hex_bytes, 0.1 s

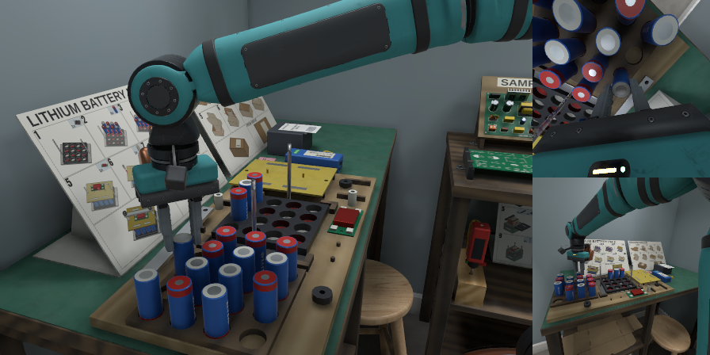R -130 324 549, 0 100 0, -90 0 -44, 31. Camera 1217, 0 38 92, 100 1 0

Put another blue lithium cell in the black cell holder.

7B379C7A4800800800C7D
